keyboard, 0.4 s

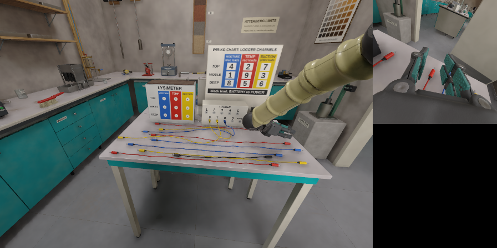R 528 387 641, 93 34 16, 17 -1 -99, 39. Base. Camera 1318, 0 47 88, 100 0 0

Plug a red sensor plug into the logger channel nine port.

> d11 f13 s3 e1
